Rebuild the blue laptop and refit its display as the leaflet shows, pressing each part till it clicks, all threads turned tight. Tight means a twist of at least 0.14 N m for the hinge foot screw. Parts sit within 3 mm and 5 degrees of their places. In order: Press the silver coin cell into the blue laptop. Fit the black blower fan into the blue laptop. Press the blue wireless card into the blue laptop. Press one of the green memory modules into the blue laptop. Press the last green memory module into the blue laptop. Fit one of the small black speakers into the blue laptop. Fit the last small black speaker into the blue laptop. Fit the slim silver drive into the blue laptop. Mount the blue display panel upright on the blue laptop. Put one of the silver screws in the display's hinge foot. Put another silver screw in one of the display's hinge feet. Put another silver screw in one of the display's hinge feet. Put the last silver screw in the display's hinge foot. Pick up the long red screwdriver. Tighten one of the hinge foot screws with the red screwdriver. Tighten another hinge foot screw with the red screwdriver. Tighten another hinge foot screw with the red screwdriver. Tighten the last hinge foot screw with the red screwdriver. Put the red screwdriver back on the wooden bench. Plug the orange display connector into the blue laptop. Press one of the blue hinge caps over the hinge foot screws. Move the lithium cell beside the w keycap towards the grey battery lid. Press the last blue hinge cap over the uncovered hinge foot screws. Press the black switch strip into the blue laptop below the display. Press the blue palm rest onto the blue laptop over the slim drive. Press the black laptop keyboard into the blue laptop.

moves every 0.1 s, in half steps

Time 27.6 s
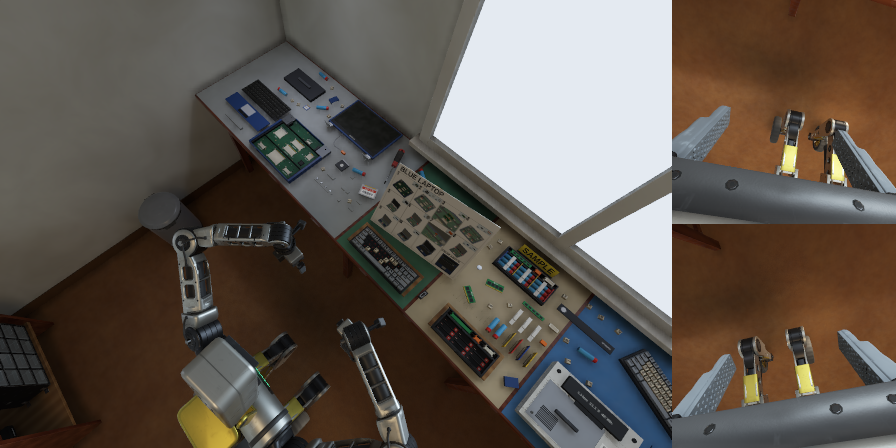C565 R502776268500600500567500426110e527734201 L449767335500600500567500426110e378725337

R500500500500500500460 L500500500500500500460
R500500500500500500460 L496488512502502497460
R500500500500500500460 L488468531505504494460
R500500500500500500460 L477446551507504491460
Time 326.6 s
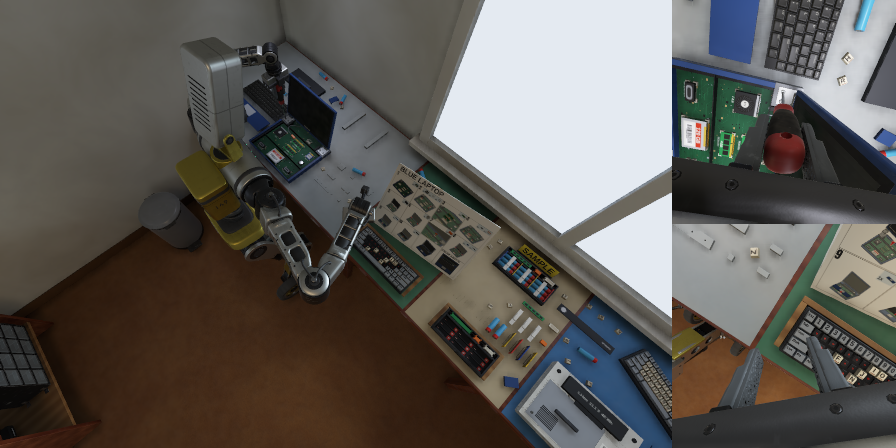C565 R508777377501597526600500496048e474715299 L422773536499600502574499567032e352724524

hold
L500506500
hold
hold
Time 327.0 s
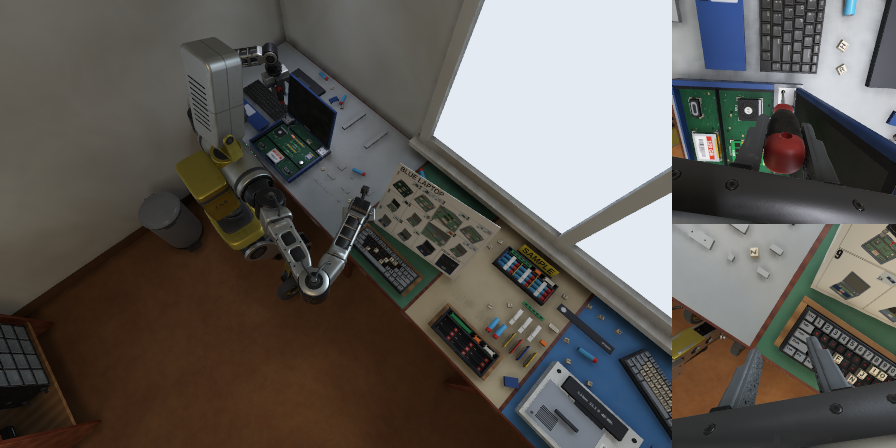C565 R508777377501597526600500496048e474715299 L422773536499600503585499552032e352724524

hold
L500506500498544499500
L502506501499580502500
L502506501499562502500
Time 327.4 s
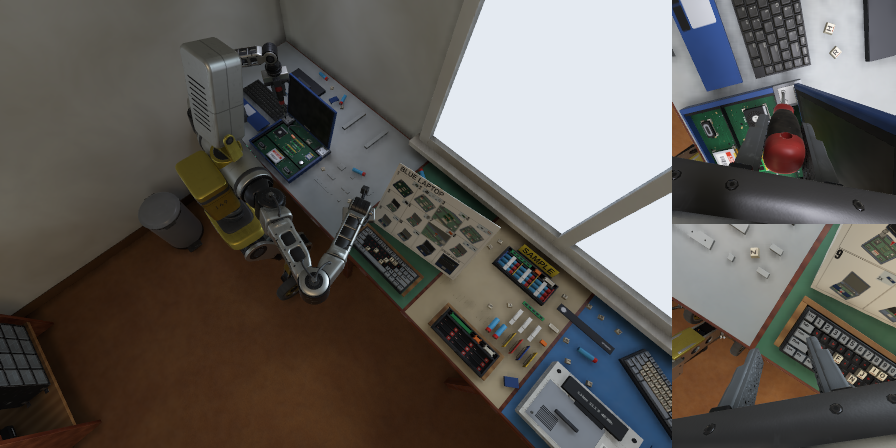C565 R508777377501597526600500496048e474715299 L423773537500600503597499526032e352724524

L500506500
L498506499498504499500
hold
hold
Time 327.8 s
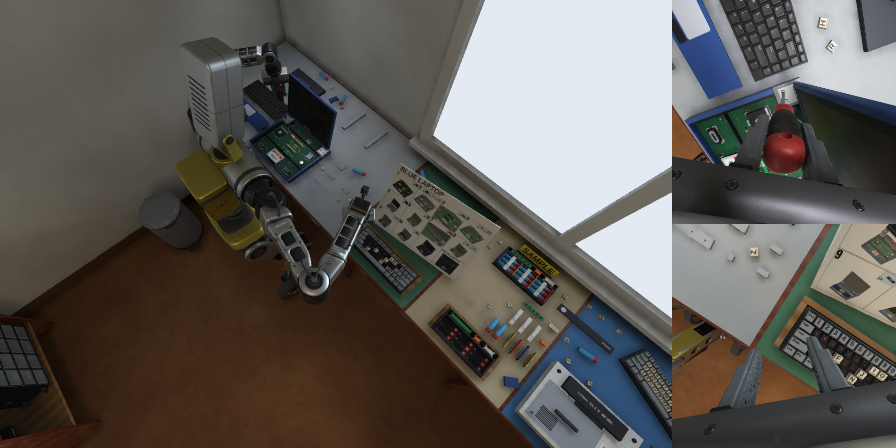C565 R508777377501597526600500496048e474715299 L423773537500600503599499515032e351724524

L501506498500542500500
L501506498500580500500e496498499
L500506500497562500500
L500506500497524500500
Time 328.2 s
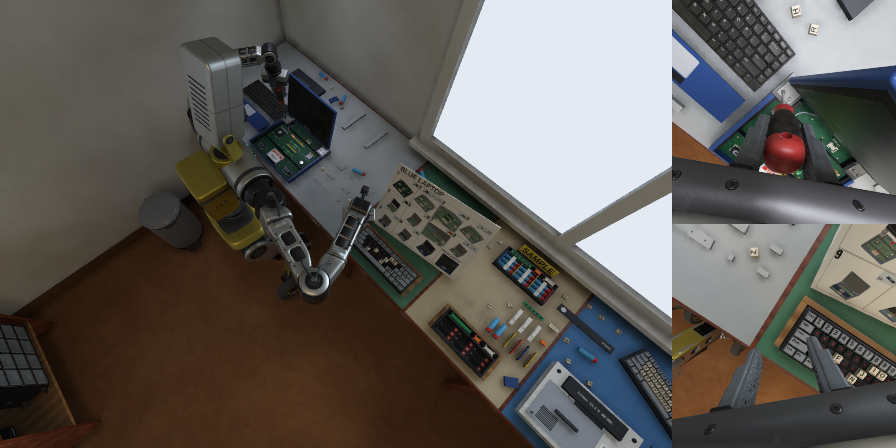C565 R508777377501597526600500496048e474715299 L423773537501600502597499477032e351724524

hold
hold
L501506498500544500500
L501506498499580502500
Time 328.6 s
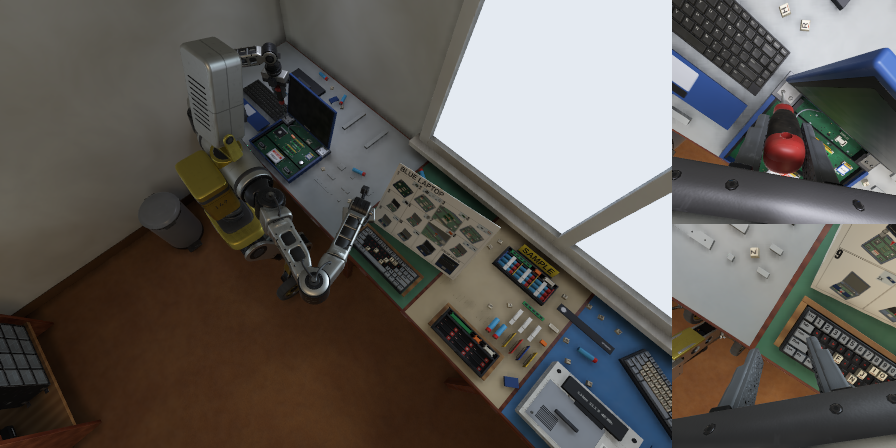C565 R508777377501597526600500496048e475715299 L423773536501600502594500465032e351724524

L500506500497560500500
L500506500497524500500
hold
L501506498500500500500
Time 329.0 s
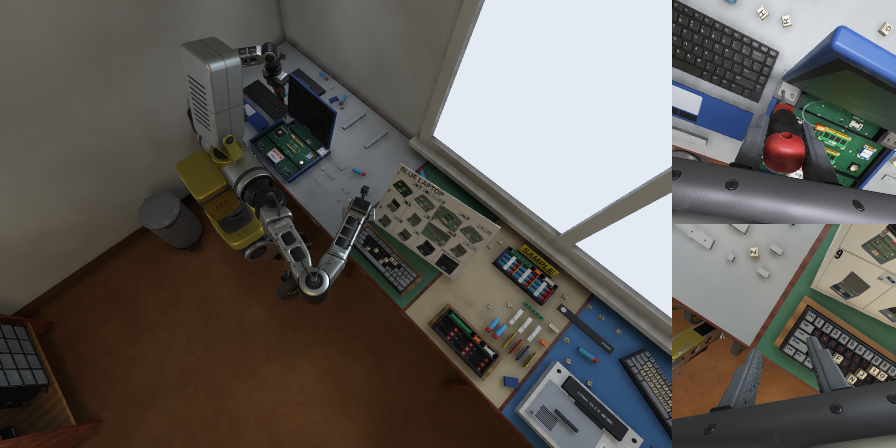C565 R508777377501597526600500496048e475715299 L423773537501600502580500441032e351724524

hold
L500506500
L500506500498506499500
L500506500498542499500
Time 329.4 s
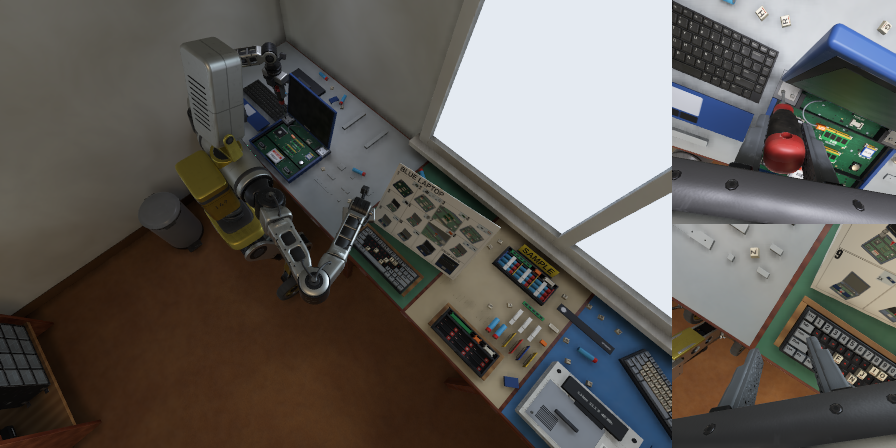C565 R508777377501597526600500496048e475715299 L423773537502600502580500440032e351724524

L501506498499576502500e497494500
L501506498499560502500
L500506500500526500500
L498506499
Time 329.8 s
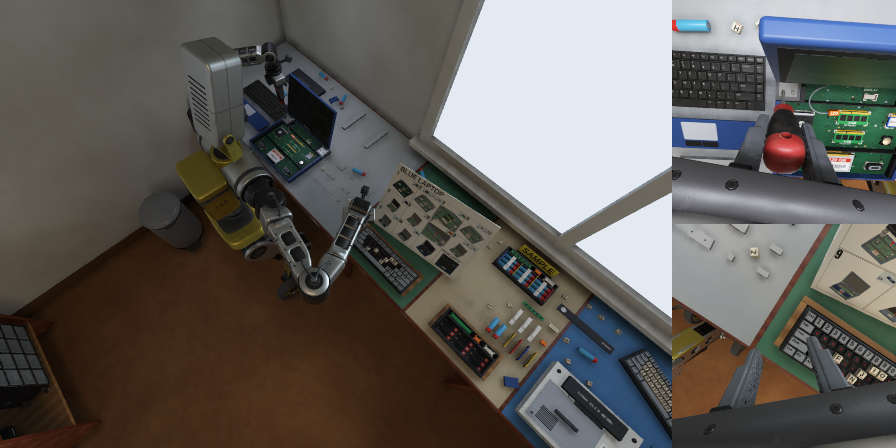C565 R508777377501597526600500496048e475715299 L423773536502600501553500415033e351723524

hold
L500506500499500502500
L500504500499490502500
L500500500499478502500
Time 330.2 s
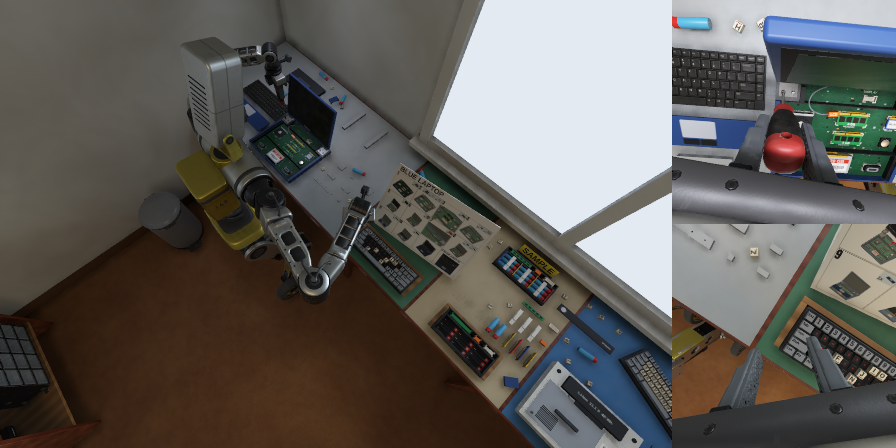C565 R508777377501597526600500496048e474715299 L423773536502600501557500418032e351723524

L498488499498480499500
L498478499500490500500
L501478498500488500500
L506488499500480500500
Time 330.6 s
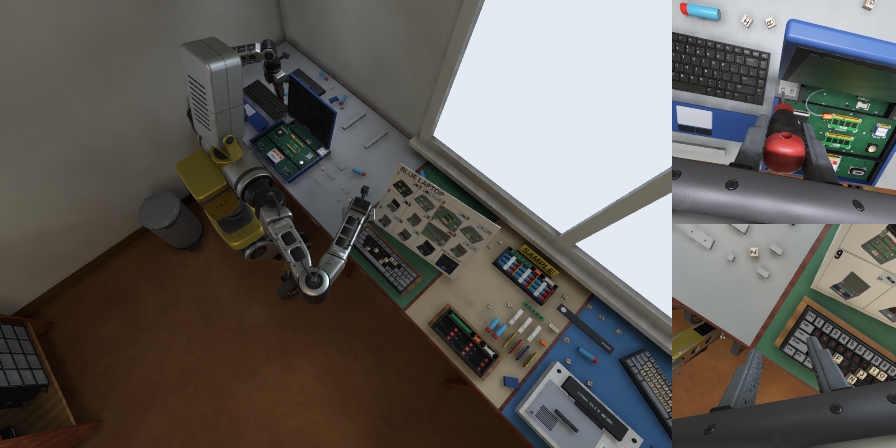C565 R508777377501597526600500496048e474715299 L423770536502600501564500423032e351723524

L504494501500466500500
L503496500500454500500
L501498498500440500500
L503500500500430500500
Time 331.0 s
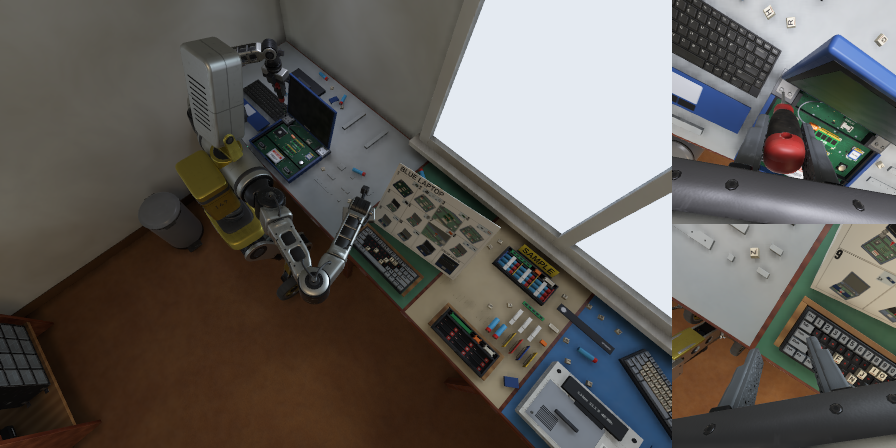C565 R508777377501597526600500496048e474715299 L424770536501600502589500454032e352723524

L503500500500418500500
L504500498500410500500
L504498498500404500500e506494502
L506498499501402498500
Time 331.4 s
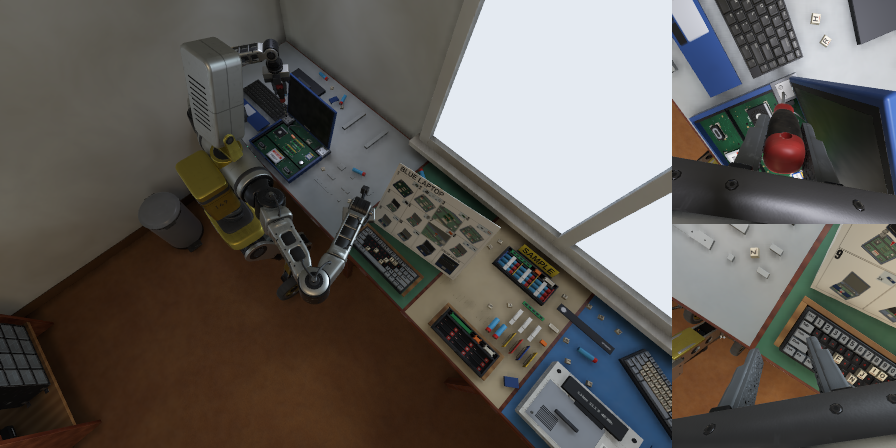C565 R508777377501597526600500496048e474715299 L425769536500600502598500520032e354723524

L506498499501406498500
L504502498500412500500
L504502498500420500500
L504500498500430500500
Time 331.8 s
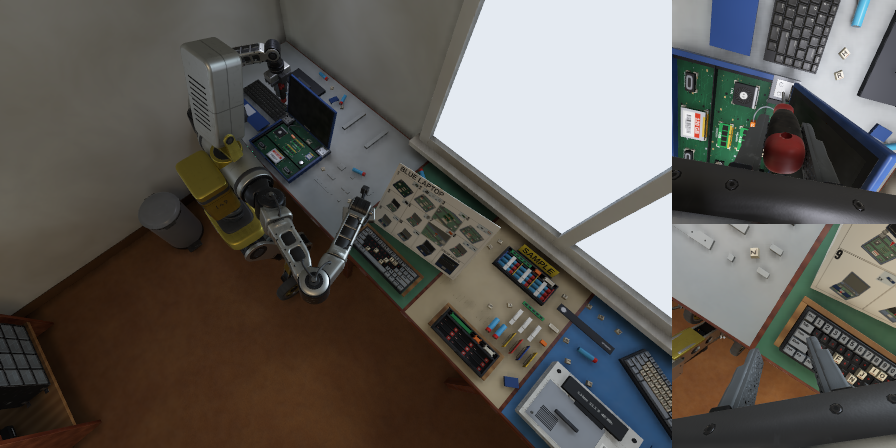C565 R508777377501597526600500496048e474716299 L426770536499600502568499573032e355723525

L504498498500440500500
L502498497500450500500
L501500498500458500500
L500500500500468500500
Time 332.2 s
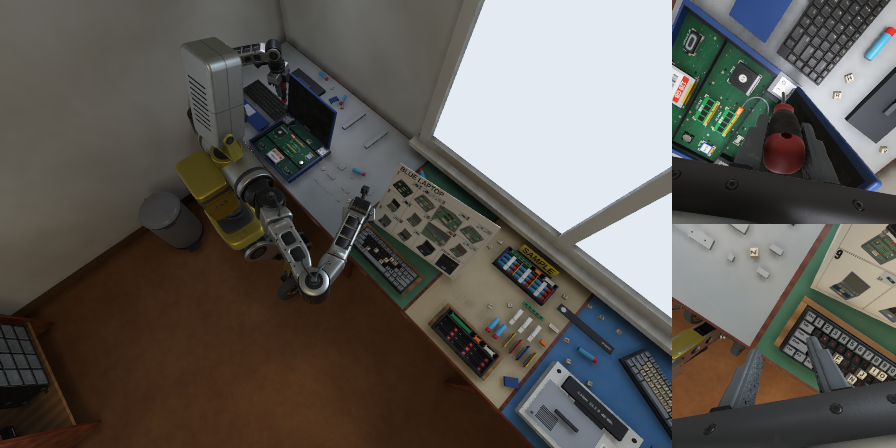C565 R508777377501597526600500496048e474716299 L426769535498600501538499592032e356724525

L500500500500482500500
hold
hold
L499502494500488500500
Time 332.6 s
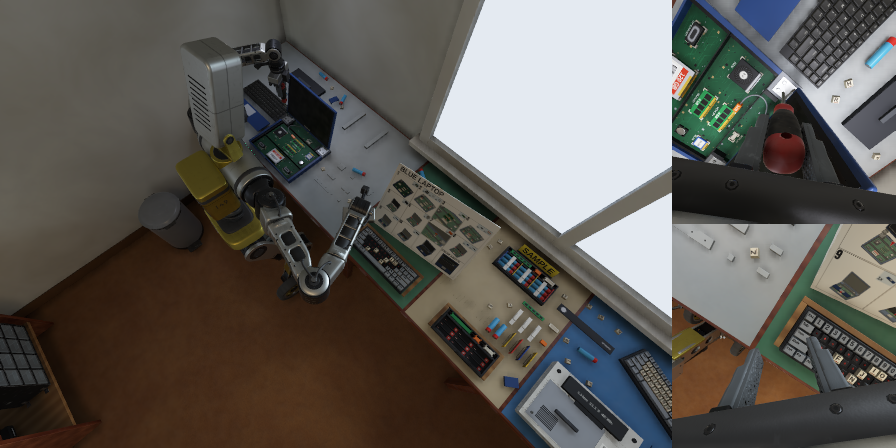C565 R508777377501597526600500496048e474716299 L426769535498600501534499594032e356724525

L499506489500478500500
L497508488500476500500
L497506488500478500500
hold
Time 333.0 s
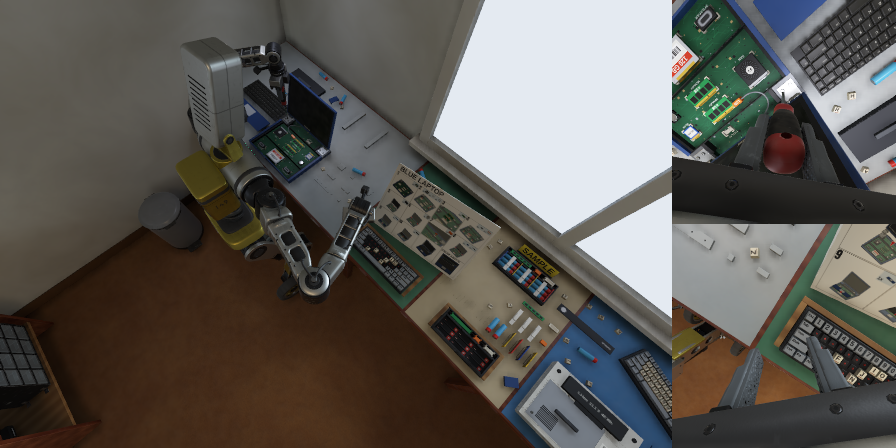C565 R508777377501597526600500496048e474716299 L426771533498600501518499598032e356724525

L500500497498496499500
L500506500
L500510500e500496500
L500512500
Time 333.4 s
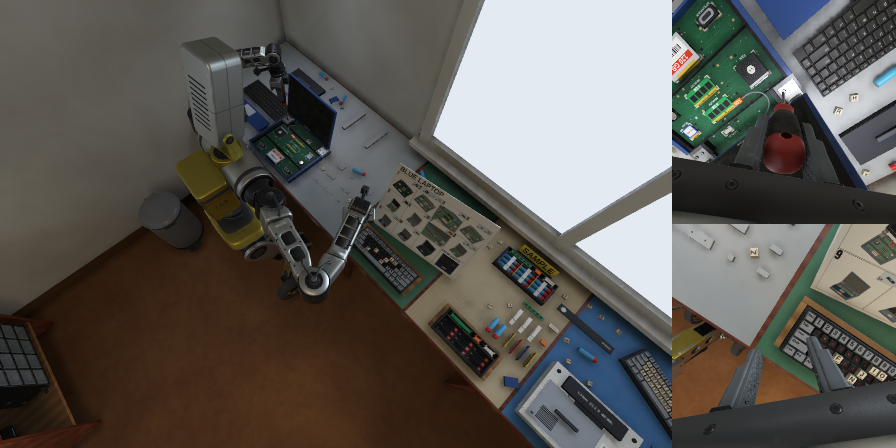C565 R508777377501597526600500496048e474715299 L426772532498600500516500599032e355724525

L500512500500508500500
L500508500500546500500
L502508501500588500500
L502508501500610500500
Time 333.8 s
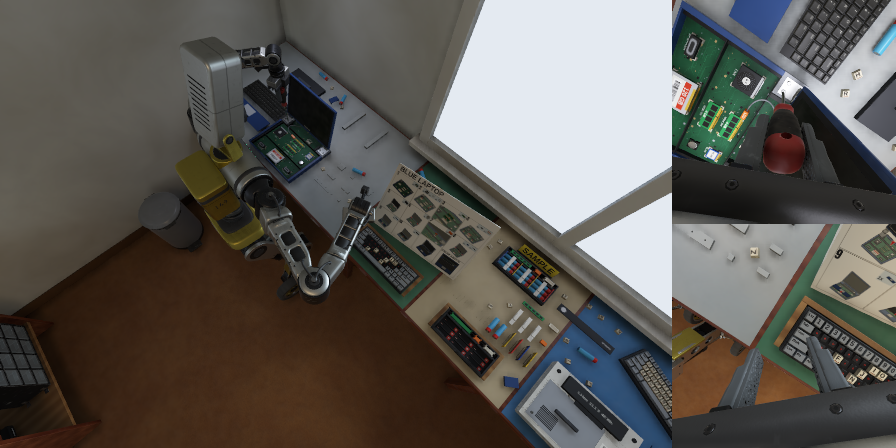C565 R508777377501597526600500496048e475715299 L426773533498600501555500584032e355724525

L502508501500614500500
L502508501500614500500e493496499
L502508501500614500500e496496499
L502508501500616500500e496500499
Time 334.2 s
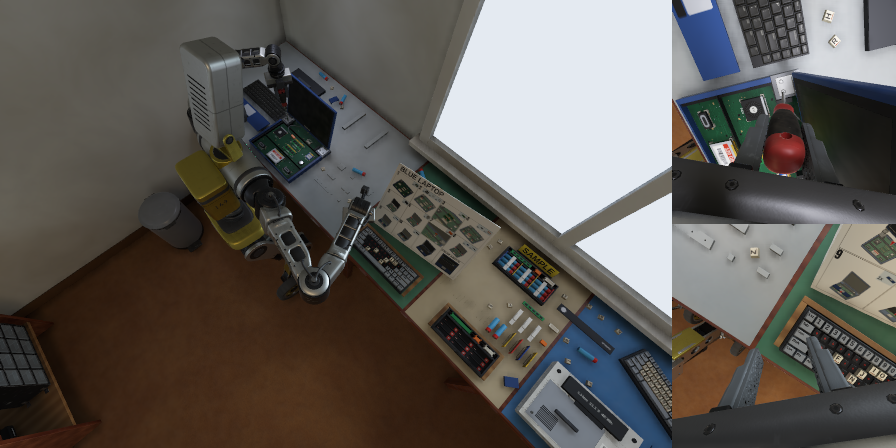C565 R508777377501597526600500496048e475715299 L426773533500600502597500526032e355724525

L502508501500616500500e496502499
L501508498500614500500e496502499
L501508498500614500500e496500499
L501508498500614500500e496500499
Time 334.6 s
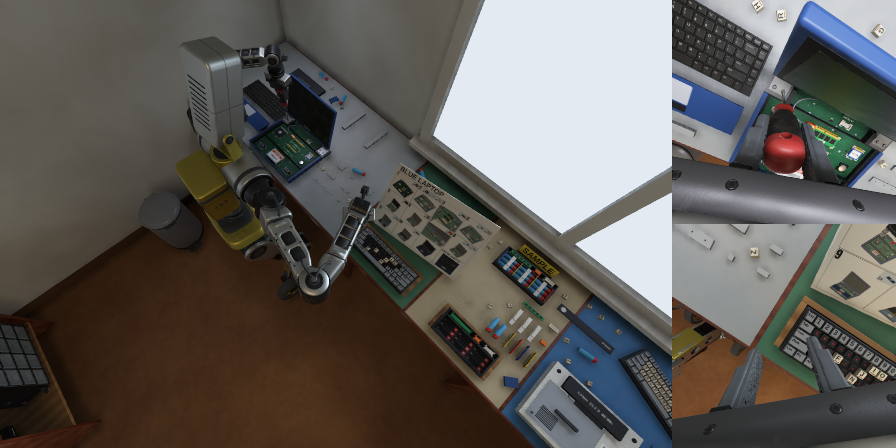C565 R508777377501597526600500496048e475715299 L426773533501600502578500437032e354724524

L500508500500614500500e496500499
L500508500499616502500e500500500
L500508500499616502500
L500508500500614500500
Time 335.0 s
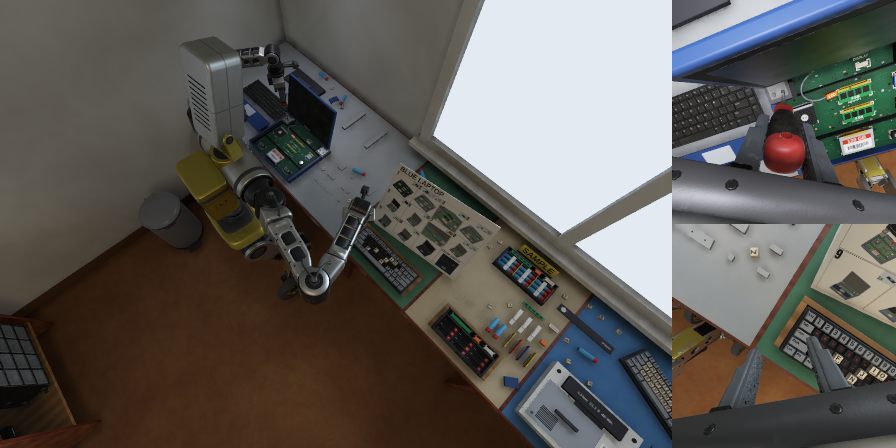C565 R508777377501597526600500496048e475715299 L427773532502600500506500400032e354723524

L498508499500614500500
L498508499500614500500
L498508499500614500500
L498508499500614500500e504496501
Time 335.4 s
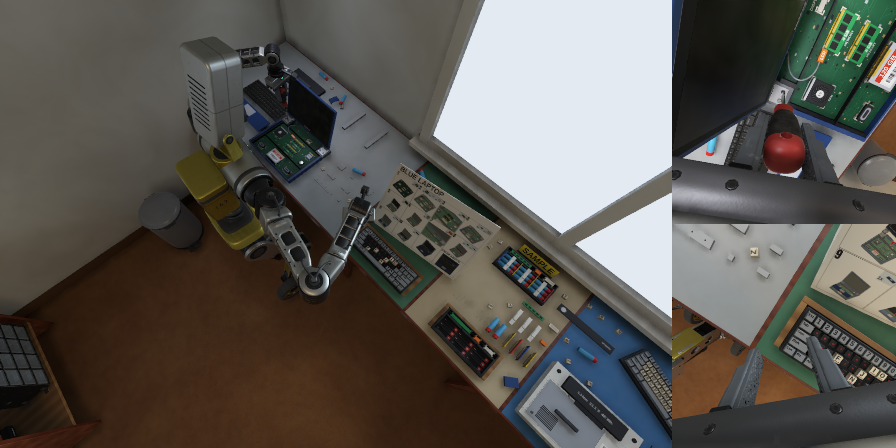C565 R508777377501597526600500496048e475715299 L426773532502600499430500428032e354724524

L498508499500616500500e504494501
L498508499500616500500
L499508502500614500500
L499508502500614500500
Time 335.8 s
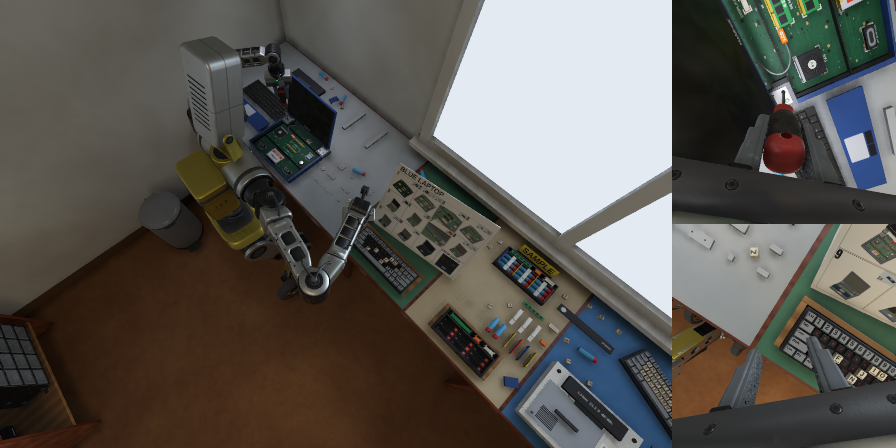C565 R508777377501597526600500496048e475715299 L426773532500600498400500503032e355723525

L499508502500614500500
L497508500500616500500
L499508502500616500500e497496500
L499508502500614500500
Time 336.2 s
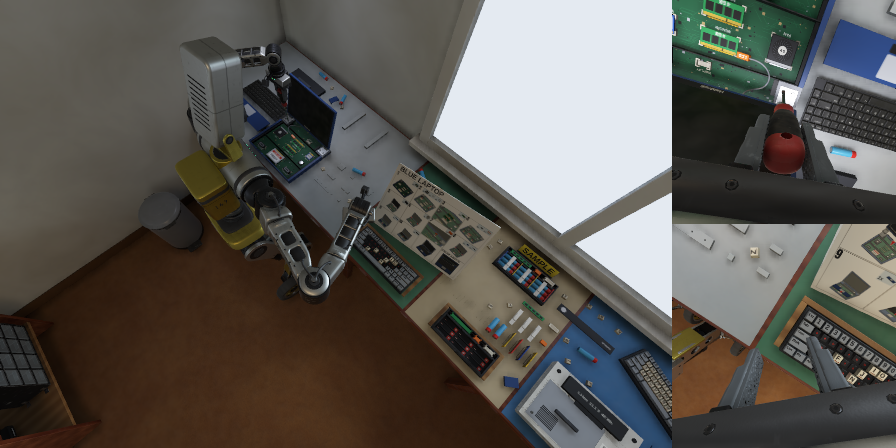C565 R508777377501597526600500496048e475715299 L426773532499600499435500576032e355723525

L499508502500606500500
L499508502500568500500
L500508500500528500500
hold
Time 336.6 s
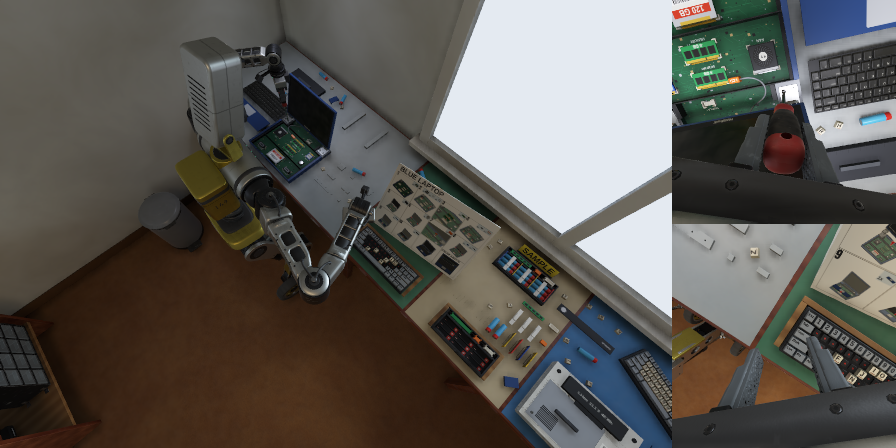C565 R508777377501597526600500496048e475715299 L426773532498600500471500596032e355723525

hold
L500498500
L500488500500492500500
L500488500500456500500
L501492498500418500500
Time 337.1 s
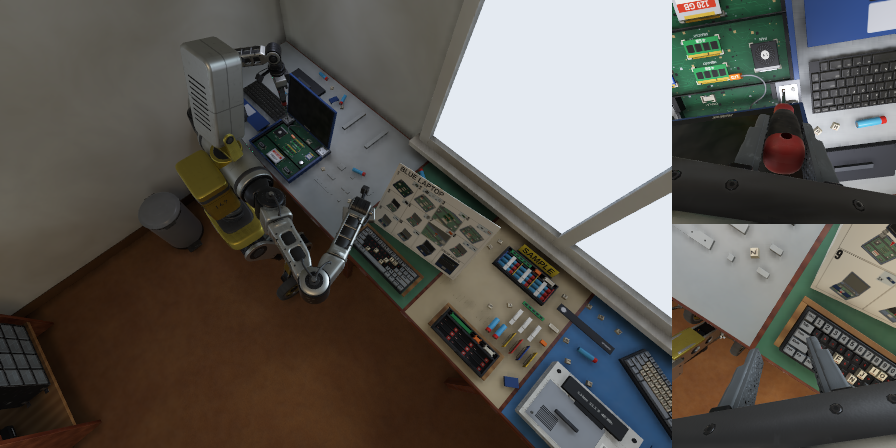C565 R508777377501597526600500496048e475715299 L426771532498600500459500591032e355723525

L501498498500398500500
L500500500500394500500e500498500
L500500500500394500500
L503500500500394500500
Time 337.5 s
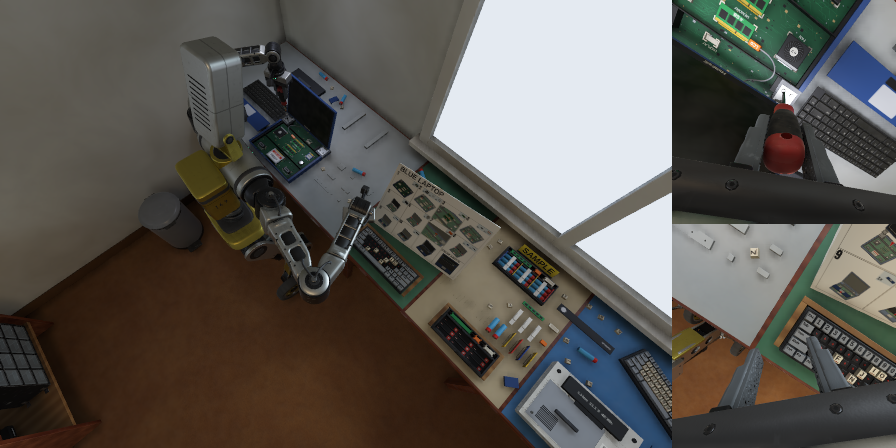C565 R508777377501597526600500496048e474715299 L426771532499600498407500537032e355723525

L503500500500394500500
L502500501500394500500e497494500
L500500500500394500500
L500500500500394500500
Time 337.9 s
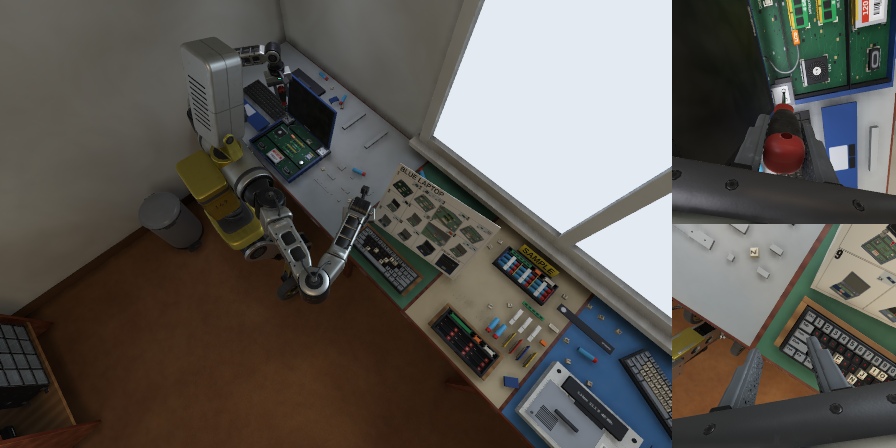C565 R508777377501597526600500496048e475715299 L426771532501600498408500461032e355723525

L502500501500394500500
L502500501500392500500
L502498501500392500500
L500500500500394500500
